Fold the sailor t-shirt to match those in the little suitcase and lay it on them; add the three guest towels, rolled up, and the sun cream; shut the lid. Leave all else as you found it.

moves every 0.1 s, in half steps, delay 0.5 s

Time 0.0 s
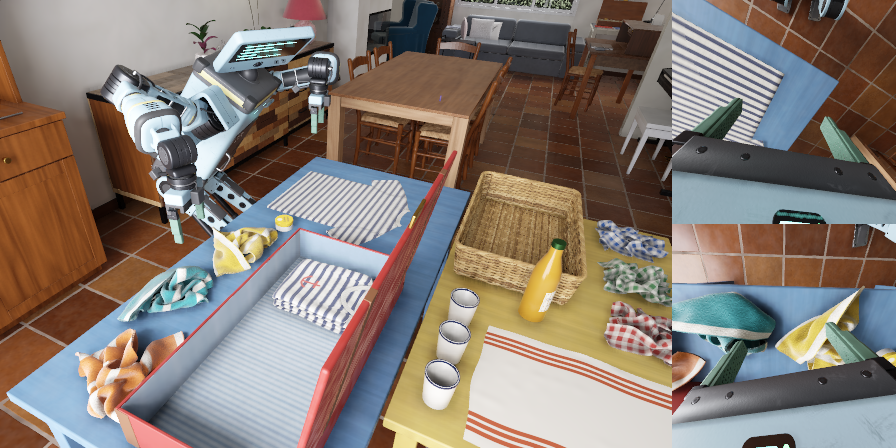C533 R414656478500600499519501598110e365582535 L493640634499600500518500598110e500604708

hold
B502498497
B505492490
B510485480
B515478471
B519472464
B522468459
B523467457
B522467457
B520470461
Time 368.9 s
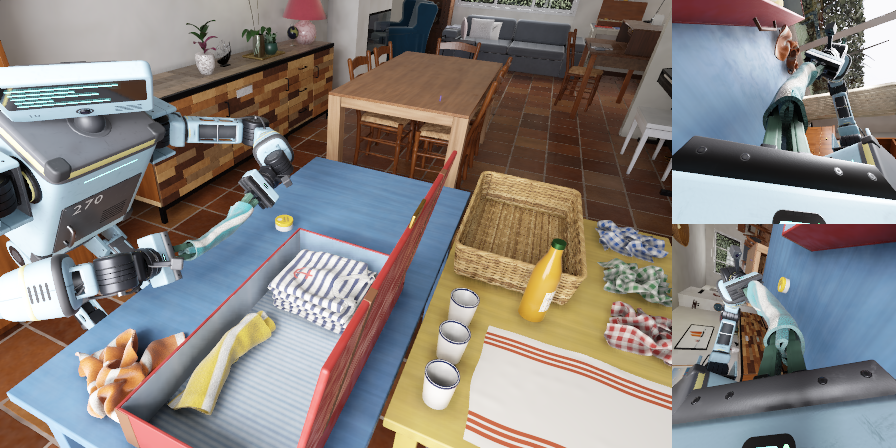C533 R424654453541534585528584453009e329632382 L444654493458534416445417494008e437634610

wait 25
R517524493494500505500 L519524491506498498500
R534550485486500508500 L535550484514498495500
R537562483481500509500 L536562481520500493500e516490461
R527562486480500510500e537482513 L527560486520500490500e516480464
R508552494481502511500e527462510 L508552494519498491500e510466480
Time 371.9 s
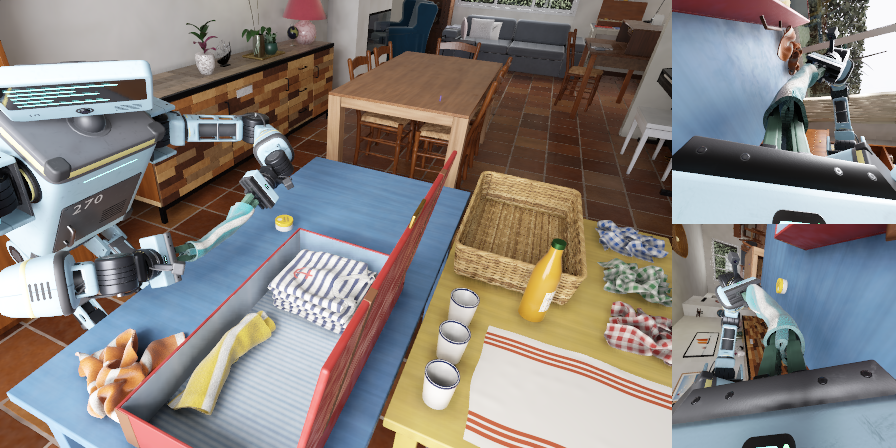C533 R424654452541534584525585453009e329631382 L444655493458535416447416492008e437634610

R491542504484504512500e516452505 L492544506518496494500e506454488
R469532512485502511500e500448500 L471532518516498495500e500444503
R453522520488502507500e488446497 L454522526512498496500e493444518
R445514523492502506500e480450497 L448516528509498499500e490452524
R448514523495502506500e482456499 L448514528507498500500e491458519
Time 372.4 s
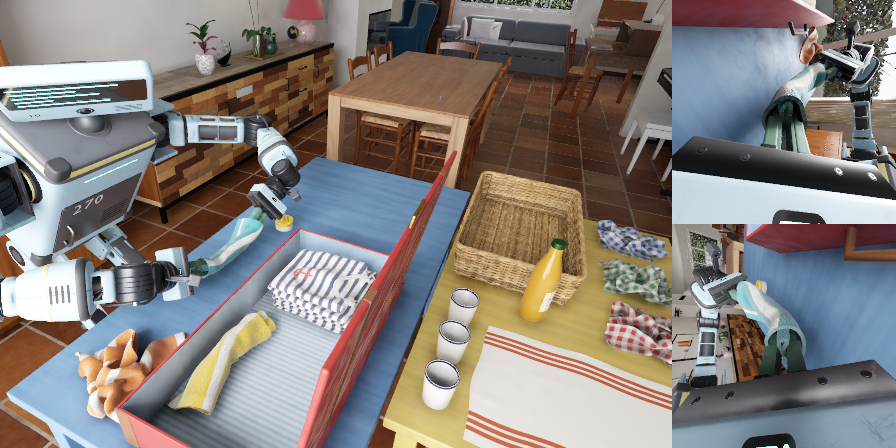C533 R431666449538546580521580444009e337630385 L451667489461547421442420482008e440632602

R455518520e487466499 L457516522507498500500e494468512
R465520516495500504500e493476500 L466518518506498498500e494478509
R473518510495500504500e497480502 L475518513506500498500e497480502
R480516507495500504500 L482516513e497482500
L490508507504500499500e500490497
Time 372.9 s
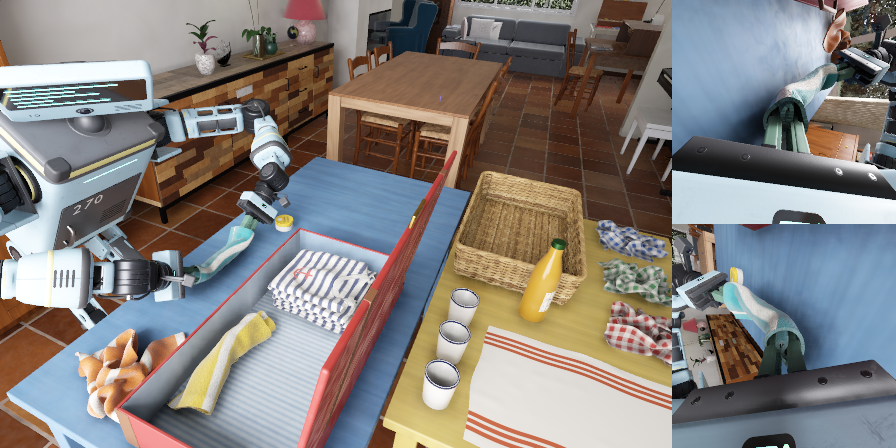C533 R422674454536557574514575435009e336617385 L442675494464557426440425472008e440620604

R497502500 Le502496499
hold
hold
hold
R502500499498502501511
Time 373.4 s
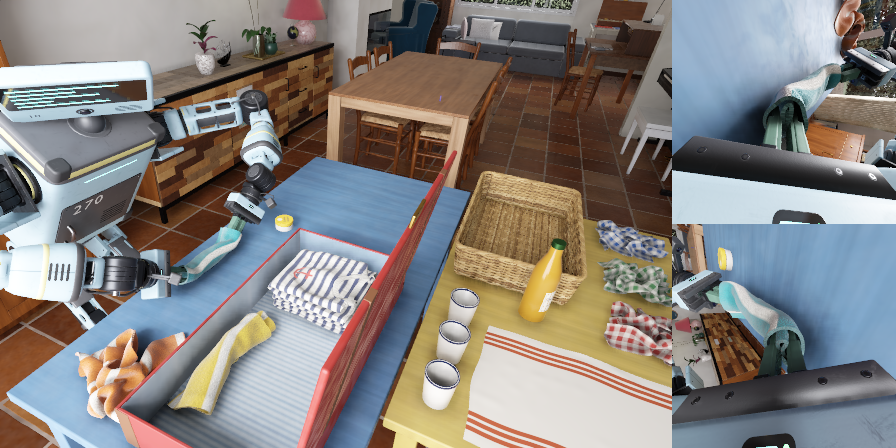C533 R414679458534560572512573433009e334612385 L433679498465560428439427468008e439614606

R502500499497500500500
R499500498
hold
hold
hold
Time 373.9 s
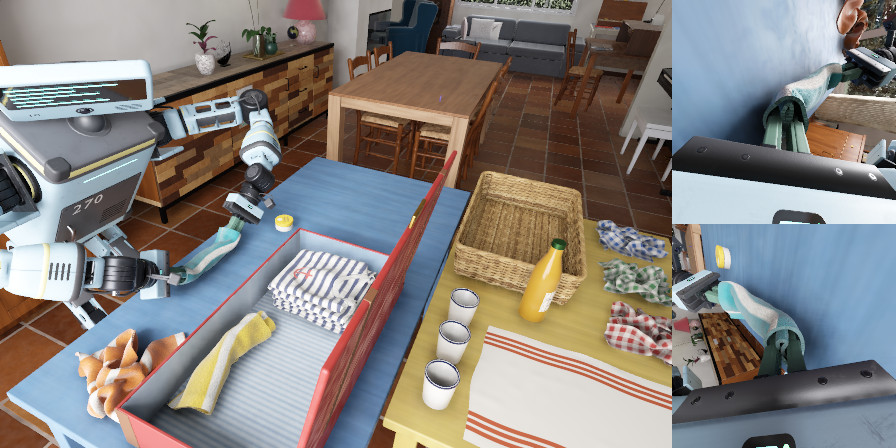C533 R413679458534561572512573432014e334611385 L433680498465561429439427467008e438613606

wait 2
R500498500500500500494
R499496498
R498494494503500500500
R495492489
R493488483
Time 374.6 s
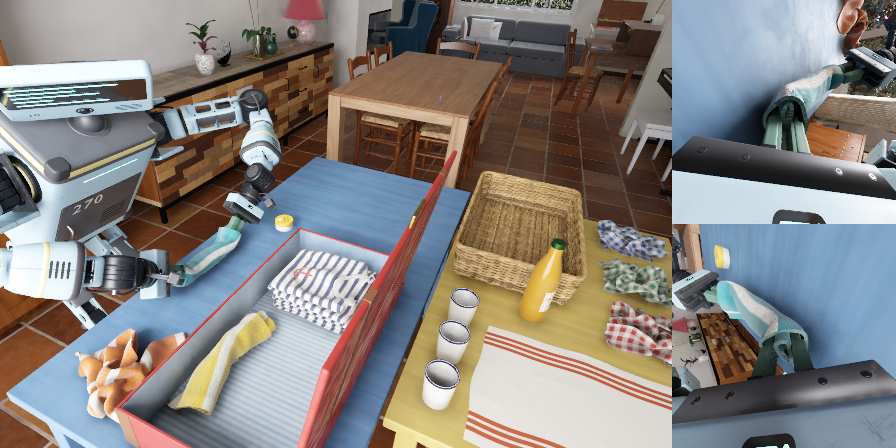C533 R413679458534561571512572432020e334611385 L433680498465561429439428467008e438613606

R488484477
R486480471
R484472465
R482464461
R479458458
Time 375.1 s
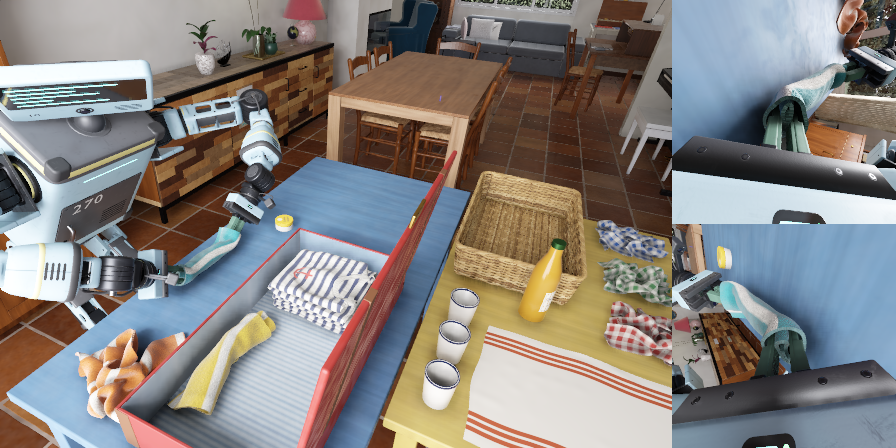C533 R412677456534561572512573433014e333611385 L433680498465561429439427467008e439613605

R482458461
R490474475 L500502500
hold
hold
R500500500
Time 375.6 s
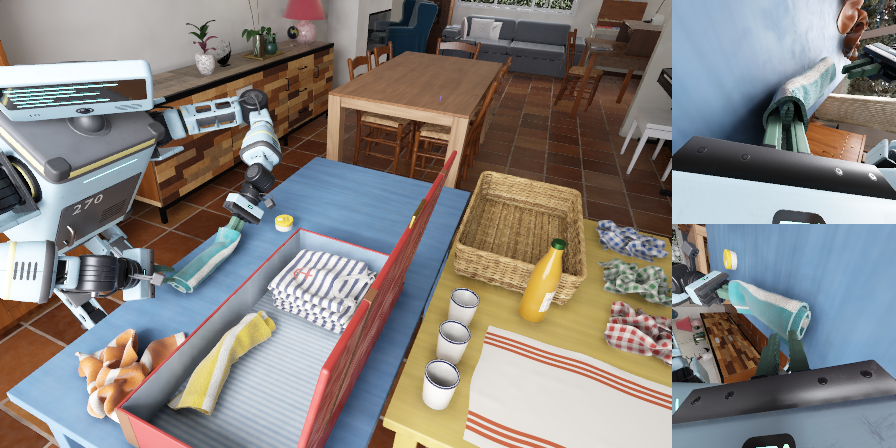C533 R408670448534561572512573433014e324609383 L433680498465561429439427467008e438613606

hold
R500498500498496497540
R502490503485476483540e507504500
R503482508474456472540e518506501
R505478506472446466540e529498506
R505478506472444466540
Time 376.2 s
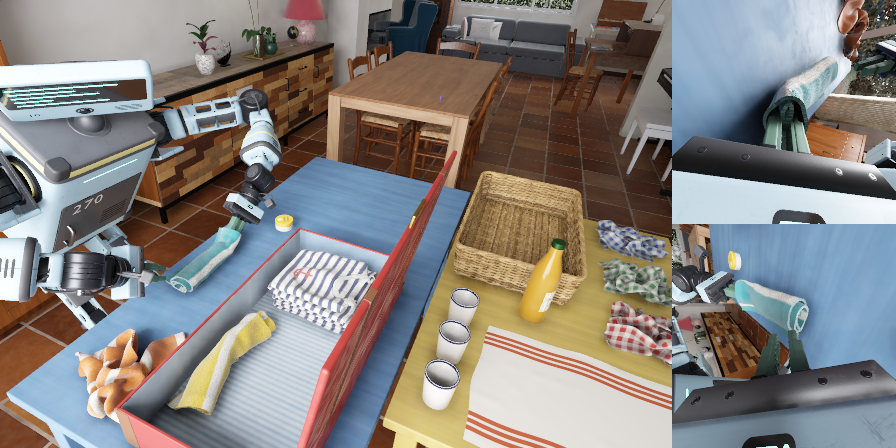C533 R406666443534561572512573433014e318608382 L433680498465561429439428467008e439613606

R504476509474444464528
R505480511475444466500
R510488517476444468500
R513494525479442468500
R514496527479442468500e549488519
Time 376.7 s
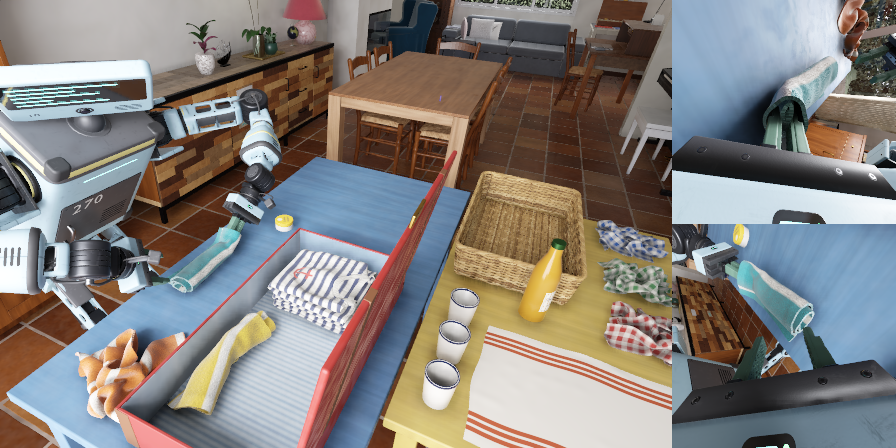C533 R407662445524567570549554431067e323608383 L433680498465561429439428467008e439613605

R516496525479442468500e548484522
R516494525480440470500
R514496527483440470500
R514496527484440472500
R514496527484438472500e543492525
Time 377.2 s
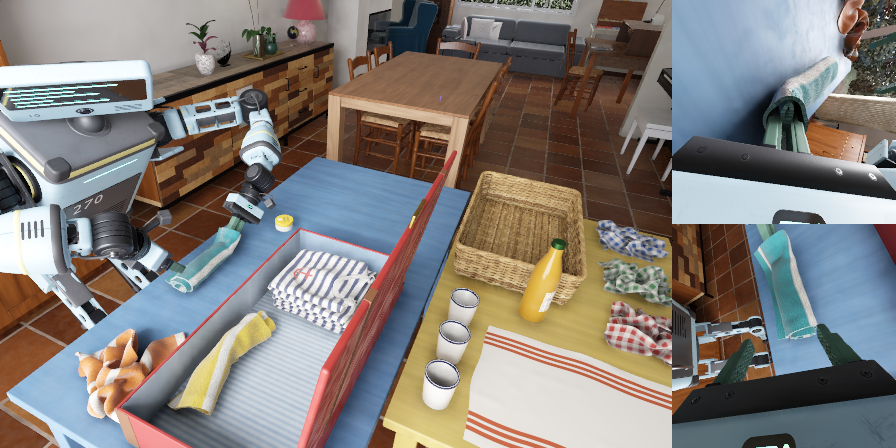C533 R409658449512576564588521458087e331607385 L433680498465561429439428467008e439613605

R516494525484436472500e543488528
R516496525486436473500
R516498525487436475500
R513500525487436475500
R512502523488434477500e536498528
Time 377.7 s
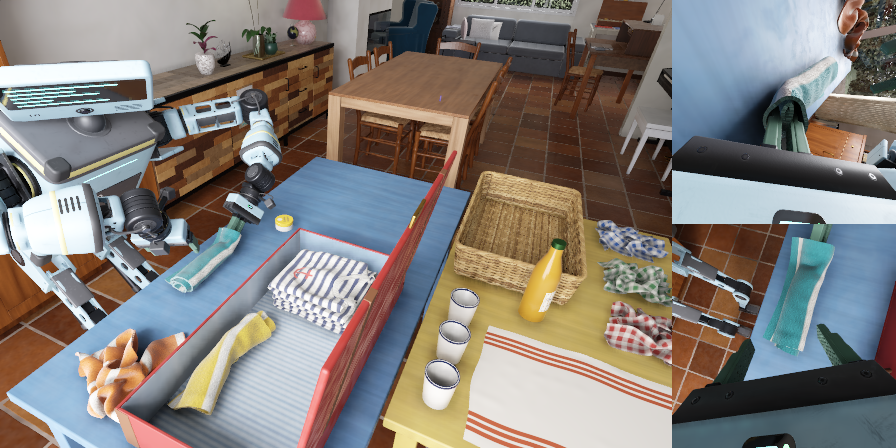C533 R413657456502585553599490512087e344605391 L433680498465561429439428467008e439613605

R511506522487436479500e535494531
R511508522487434479500e532494531
R511508522487434479500
R512508523489434481500
R512508523490434483500
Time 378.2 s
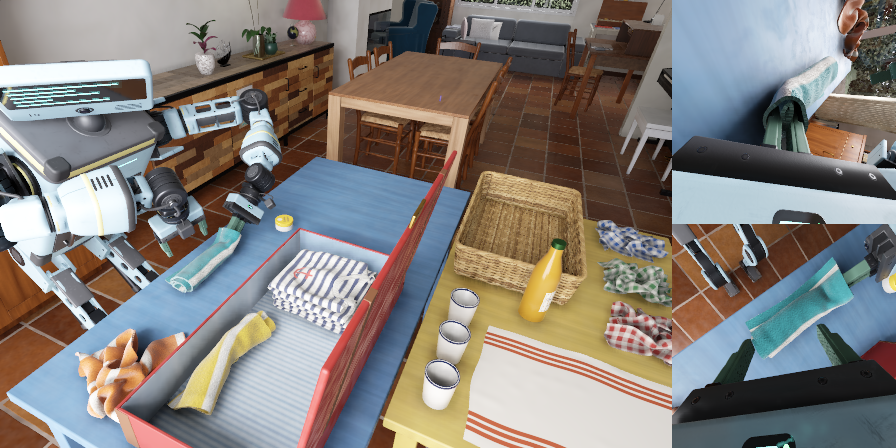C533 R417656463496592540569474568087e355604399 L433680498465561429439428467008e439613605

R509508523491432484500
R509508523489432485500e523498528
R511508522489432485500e522492531
R510510520488432487500
R508516514489432488500
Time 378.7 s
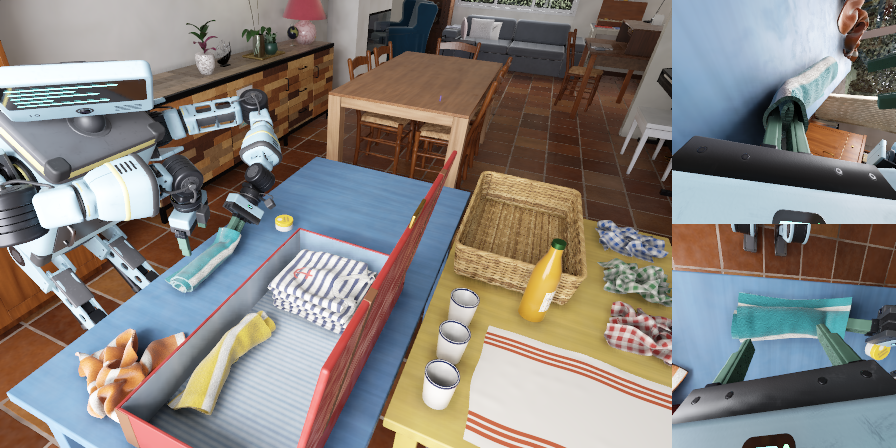C533 R421658470493597524504477597087e366604409 L433680498465561429439428467008e439613605

R504522509490432490500
R503524508489432491500
R503528508490438493500e511504515
R502538506493462498500e510512510
R501548502e508520504
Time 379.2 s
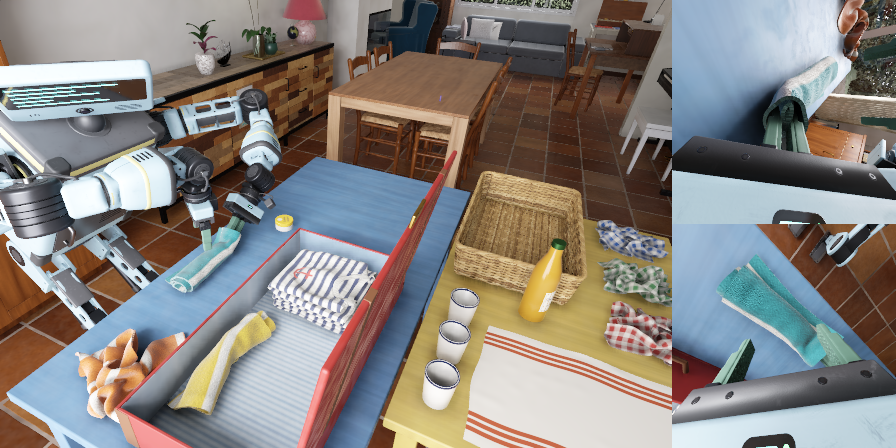C533 R423661476496599509441490580087e372605416 L433680498465561429439428467008e439613605

R500554500
R499552498
R500546500
R500538500
R500528500
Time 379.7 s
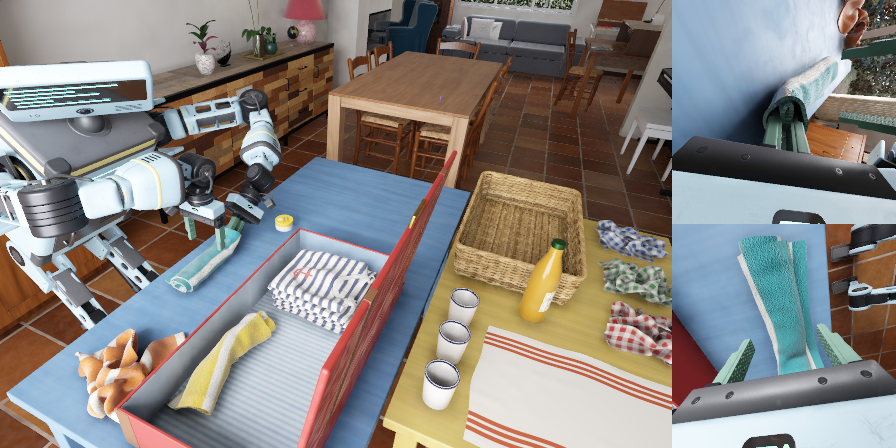C533 R424668477500600500410500544087e375607419 L433680498465561429439428467008e439613605

R500520500
R500510500
hold
hold
R500502500500500497460
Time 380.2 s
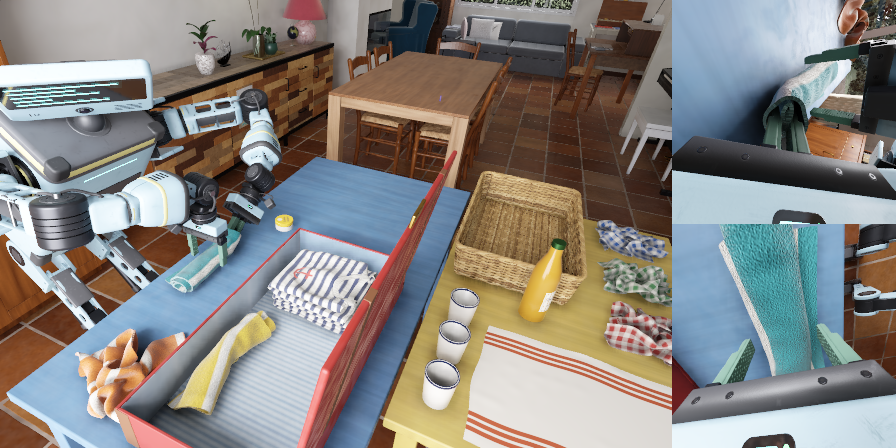C533 R424681477499600500410499544087e376614419 L433680498465561429439428467008e439613605

R500504500500500497460
R500504500500500500460
R500500500500500500460
R500500500500500500490
R500500500500500500490
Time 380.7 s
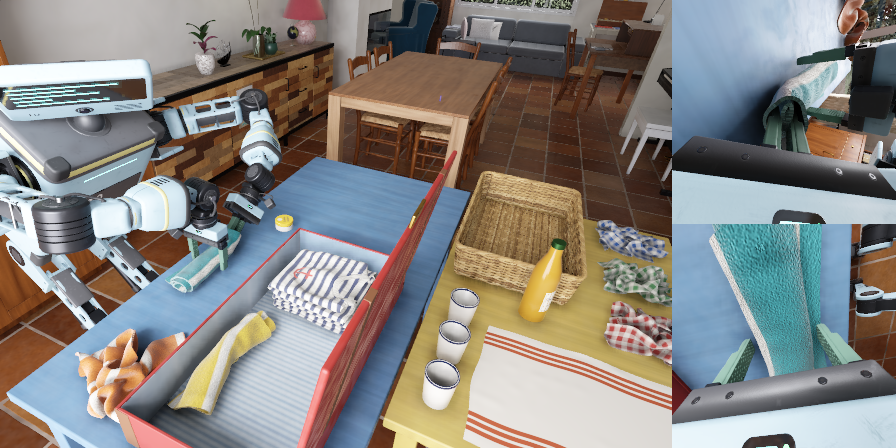C533 R424683477500600500410500544087e376616419 L433680498465561429439428467008e439613605

R500500500500500500490
R500500500500500500490
R500500500500500500490
R500502500500500500490
R500502500500500500490
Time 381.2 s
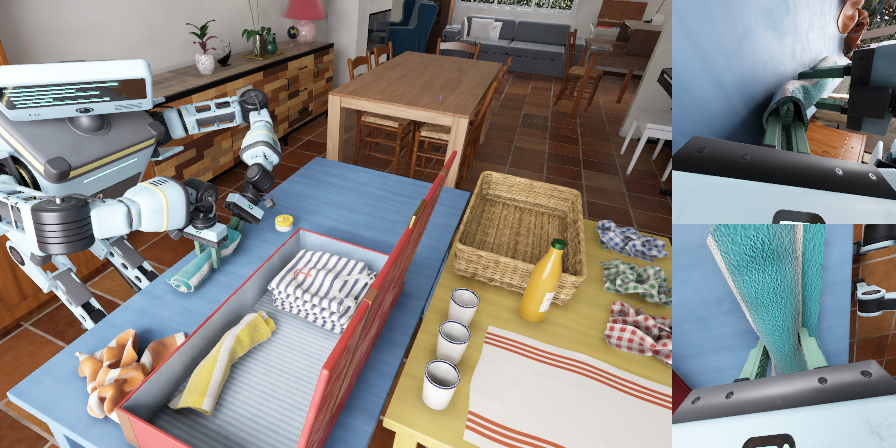C533 R424684477500600500410500544047e376616419 L433680498465561429439428467008e439613605

R499504498500500500490
hold
hold
hold
R500506497500500500493
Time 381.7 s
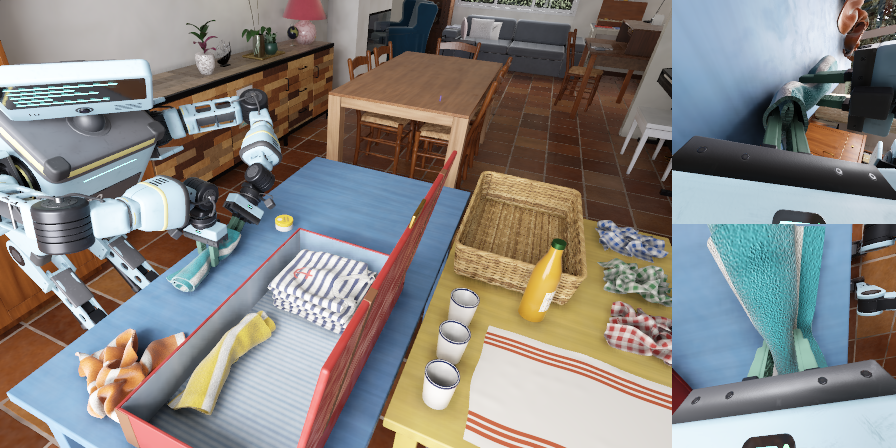C533 R424683477501600500410500544024e376616419 L433680498465561429439428467008e439613605

L500500500500500500509
L501500502
hold
L502498503
L504496505
L506492508
L509488516
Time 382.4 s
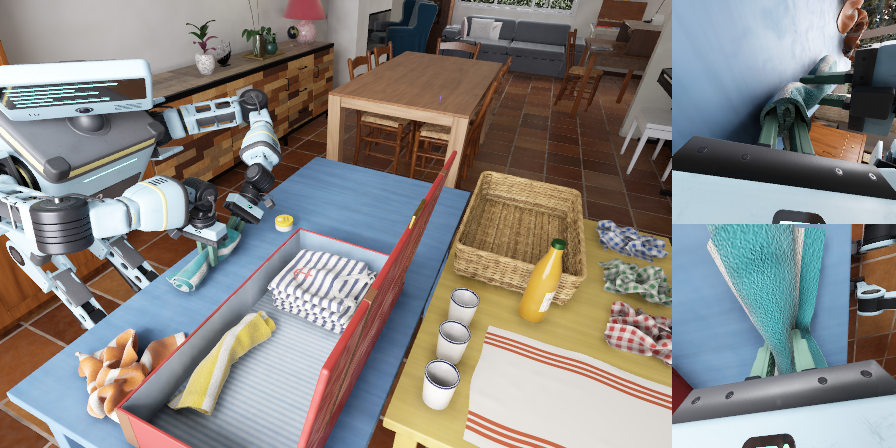C533 R424683477501600500410501544022e376616418 L433680498465561429439427468017e439613605

L512482523
L517476530
L519468536
L520462537
L521454539
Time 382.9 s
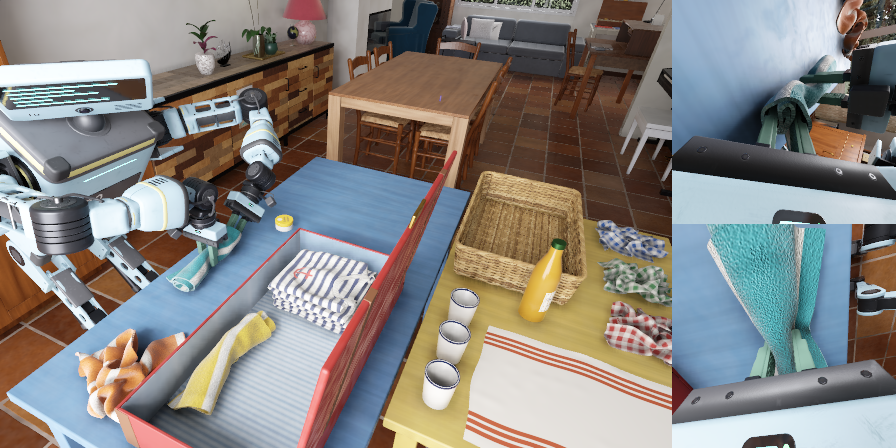C533 R424683477501600501410501544022e376616418 L434678501465561429439428467017e438613608

L518458534
L510476520
L504494505
hold
hold
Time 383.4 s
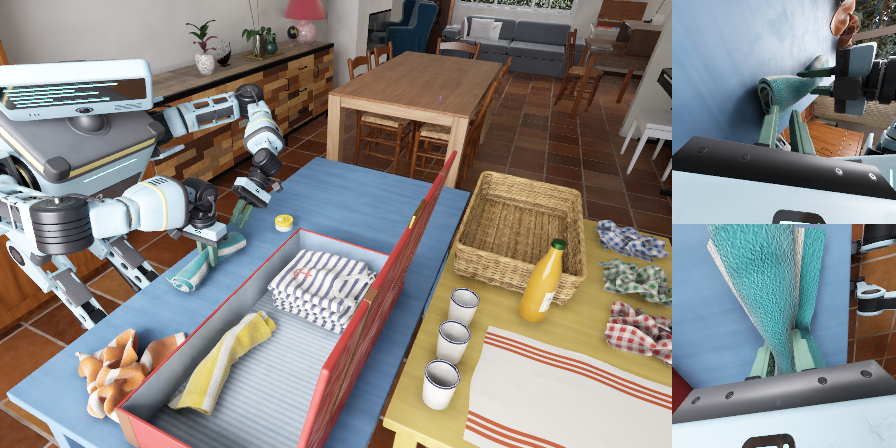C533 R424683477501600500410501544022e376616418 L438670509465561429439427467017e434611615

R500500500498500501500 L499486498494522482538
R500496500498500504500 L497472500488544464500
R500490497 L497468502485554456500
R500482497 L497466502485556456500
R502470499 L497466502487554458500
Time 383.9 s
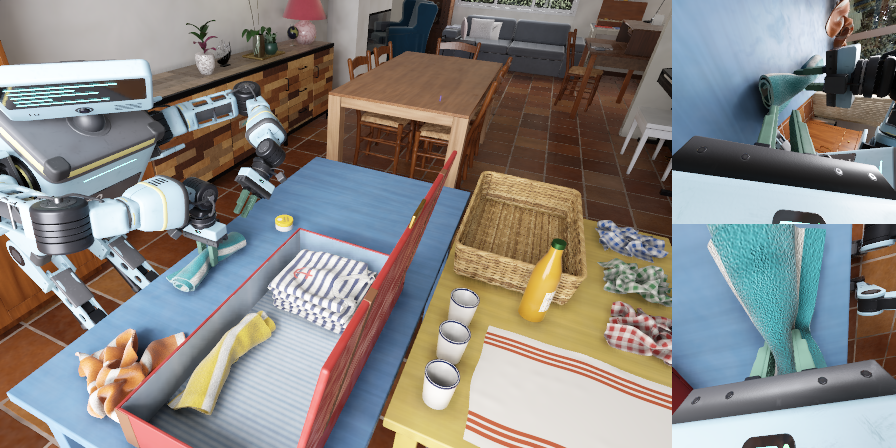C533 R424683477501600500410501544022e376616418 L440666513465561429439427467017e431610620

R502464499e497474500 L496468501485554459500
R503462498 L493474500483556460500e507490482
R502462496 L491478501484558462500
R506460488 L490480500483558463500
R509464479 L488486501484558465500
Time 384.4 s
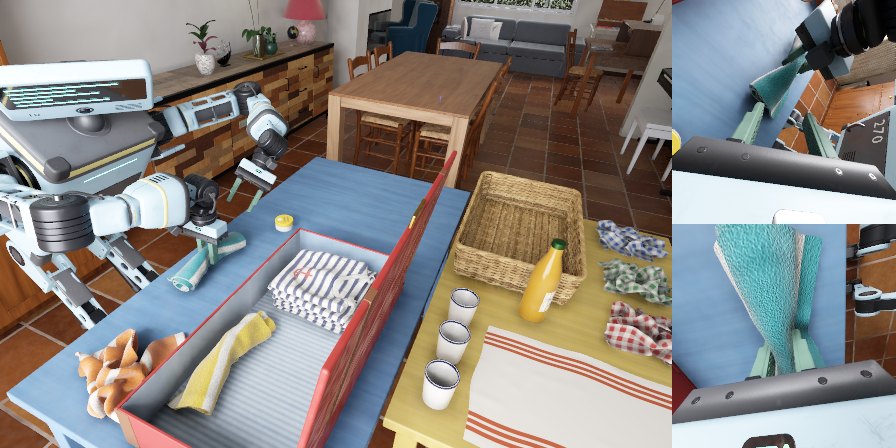C533 R424680477499600500410499544022e376615419 L439658513459567438412452506055e432609617

R514460472 L490482500484558465500
R515460469 L490480500484558465500e506486478
R515460467 L490480500484560465500e504484482
R516460468 L488480501485560466500e504486482
R518460467 L490482500485560469500e506490478
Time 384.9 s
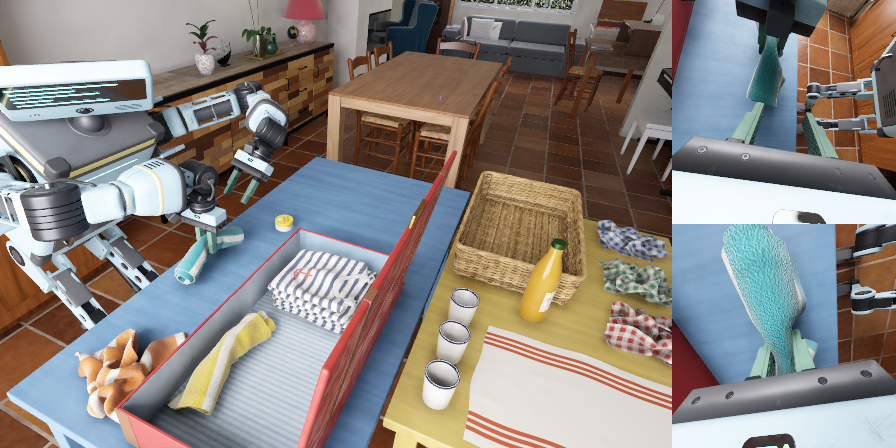C533 R425669474499600500410500544022e374608418 L437651513455576452422493563055e435607612

R518462467 L490482500486562471500e507490475
R515462467 L490482500486562471500e505488476
R515462467 L488482501487562472500
R517462463 L488480501489564471500
R519468459 L490482500490564473500
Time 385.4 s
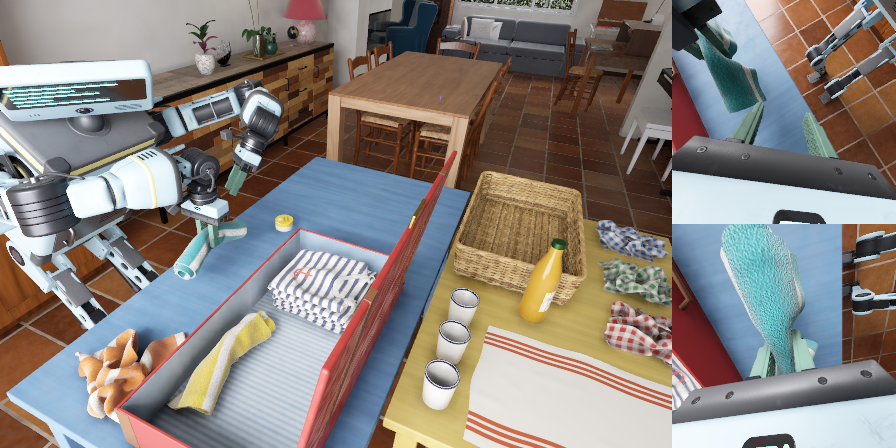C533 R429659467499600500410499544022e372604416 L434646513458583464465521591055e436604607

R519474449 L490482500488564474500e502486479
R522480442 L490482500490564475500e500484480
R522482439 L493482500492564476500e502488479
R522484439 L497486500493564478500e503492478
R522482439 L500488500493566478500e502490479
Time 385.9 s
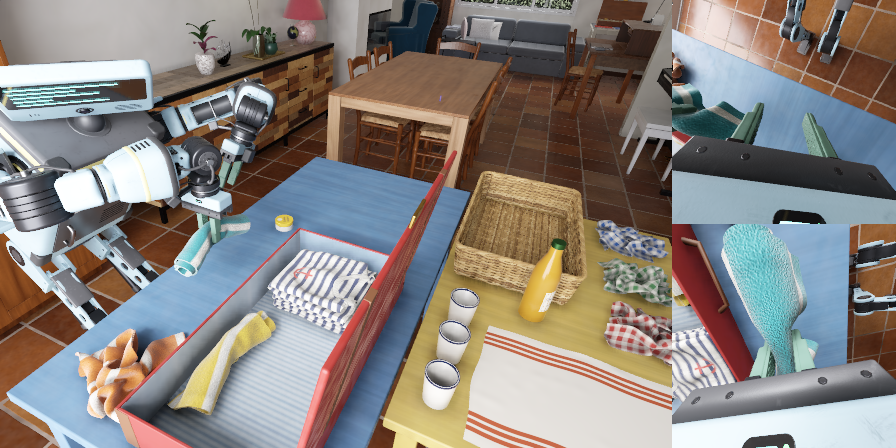C533 R434648457499600500410499544022e370601415 L431641513465591477529534590055e437602601

R524482441 L500488500496566478500
R522482442 L500488500496566478500
R522482442 L500490500497566480500
R522482439 L500488500500568480500
R524482441 L500488500501568482500e495480484
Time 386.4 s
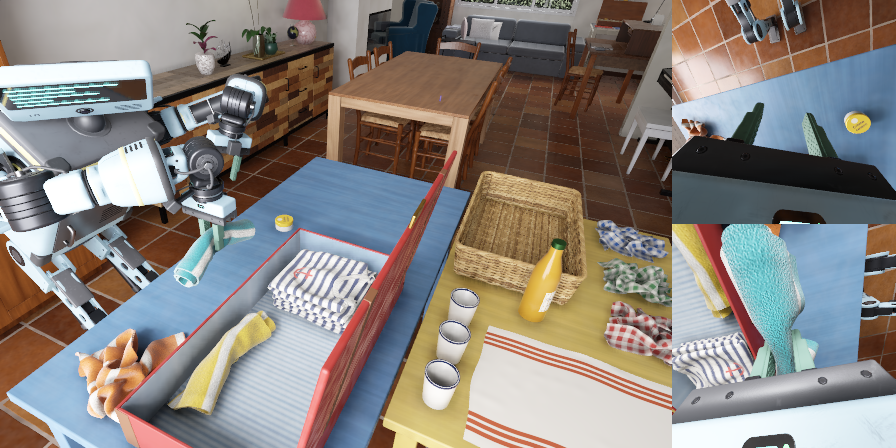C533 R441642439499600500410499544022e369600414 L429636513477597489585526546055e438598595

R524482441 L500490500503568480500e492474486
R522484445 L500488500504562482500
R512490466499500498500 L500492500503538490500
R505496489 L500498500500514497500
hold
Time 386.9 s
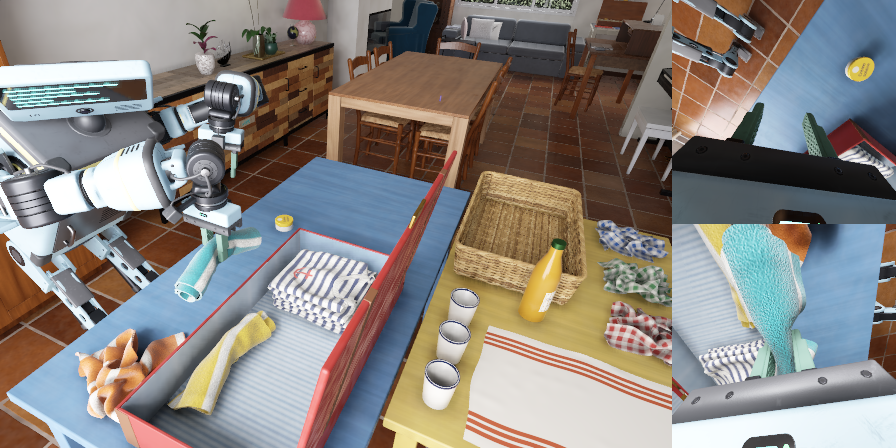C533 R446638424499600500410499544022e371600417 L429633513491600497599509491055e439597590

hold
R500500500
B502499500
B511495500
B524489500
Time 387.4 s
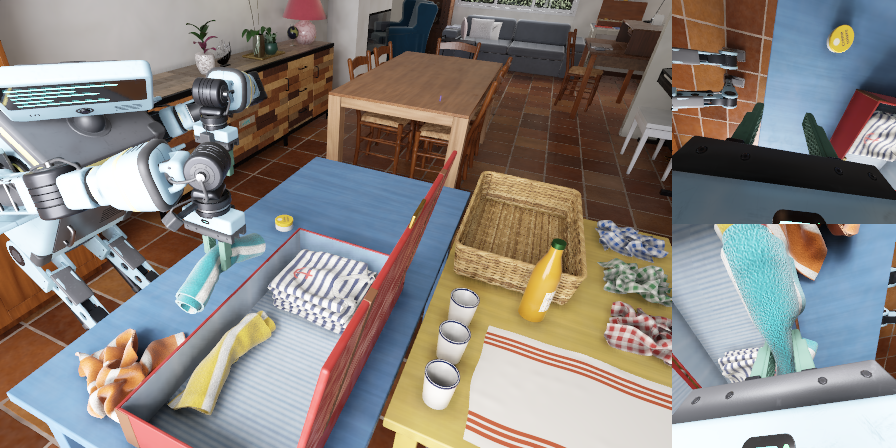C533 R449635415500600500410500544022e376600425 L429631513500600500590500456055e438594587

B536483501
B546478501
B552475501
B552475501
B547478501
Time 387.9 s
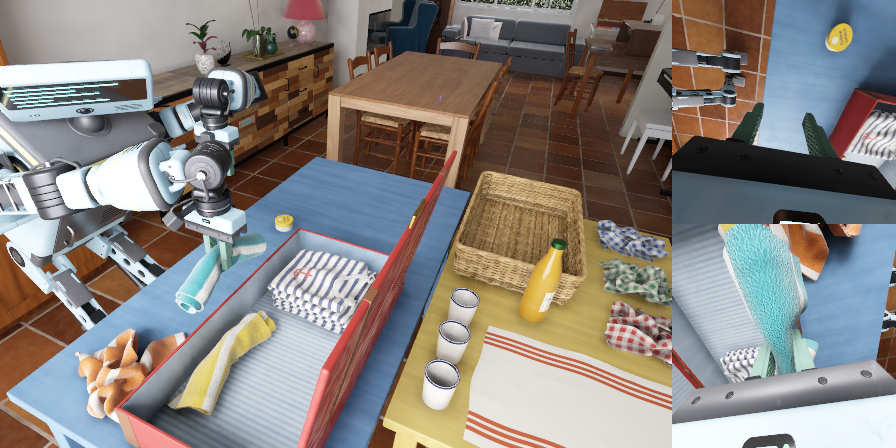C533 R452634412500600499410501544022e379600421 L432631510501600500590499456055e441594583

B539482500
B528487500
B514493500
hold
hold
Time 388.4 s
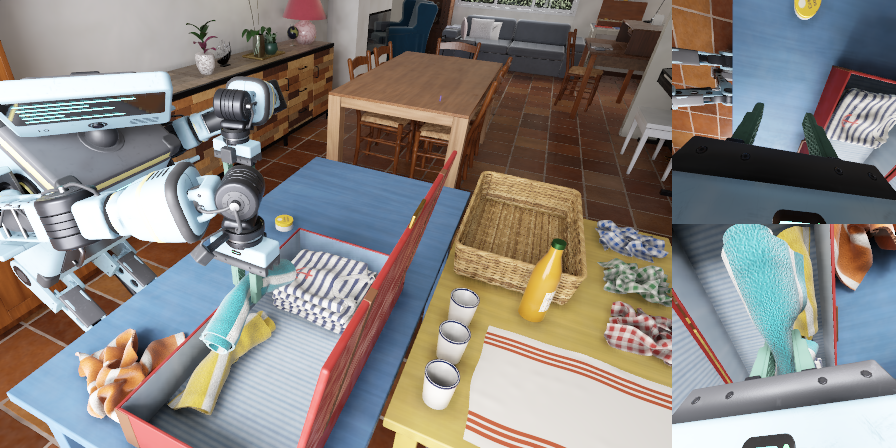C533 R470636390500600500410500544022e394600402 L449631488500600500590500456055e456594565

hold
hold
hold
hold
hold
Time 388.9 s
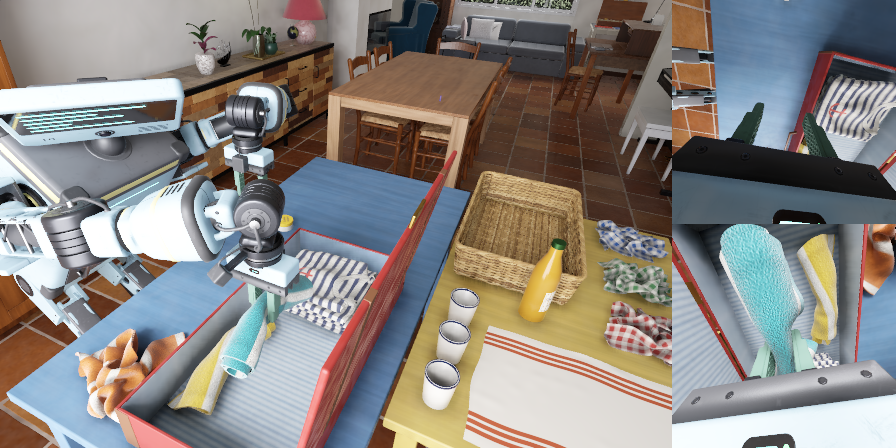C533 R477635382500600500410500543022e403600391 L456631480500600500590500456055e464594554

hold
hold
hold
hold
hold
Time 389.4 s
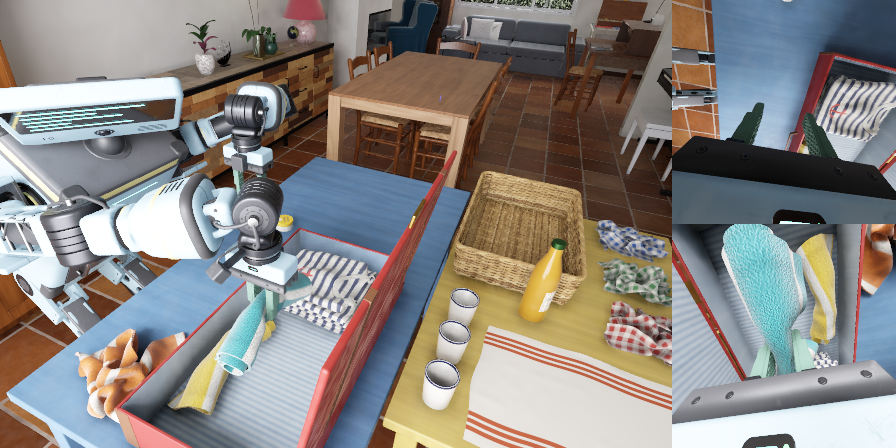C533 R477635382500600500410500544022e403600391 L456631480500600500590500456055e464594554

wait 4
R513536488498500494500
R526570478496500491500
R525574480496500491500
R519558489496500491500
R515550494497500492500
R514552492497500492500
R516570491496500491500e491530477
R514586492495500489500e487536472
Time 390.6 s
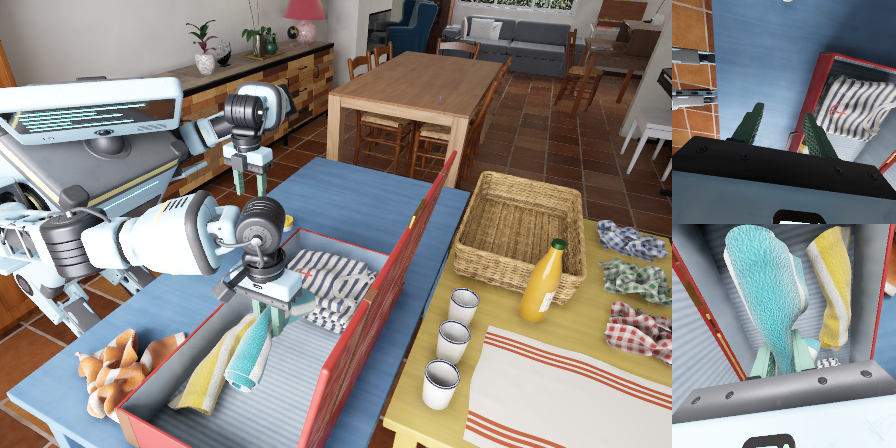C533 R481647378505600497410505544022e403606388 L456631480500600500590500456055e464594554

R508588497497500492500e488540477
R500578500499500496500e489534481
R489560505
R478540511501500502500
R467524516504500505500
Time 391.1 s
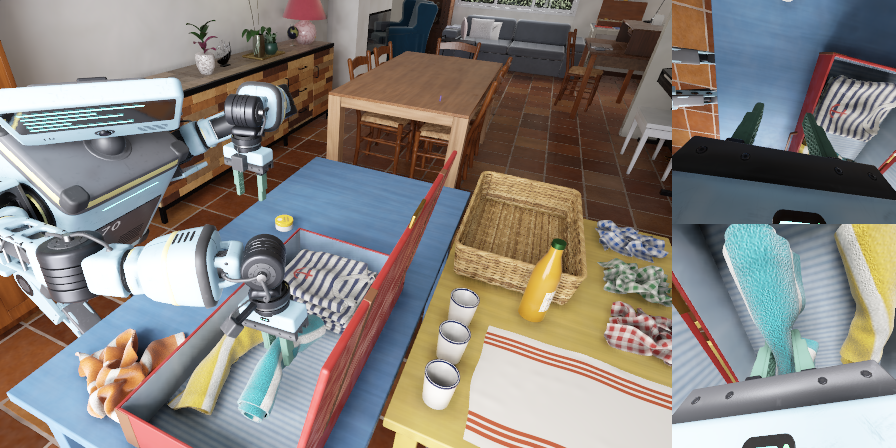C533 R484662376512599494411514543021e402612383 L456631480500600500590500456055e464594554

R461516518504500509500
R461510518505500511500
R463510517507500512500
R468510514507500512500
R475510513505500511500
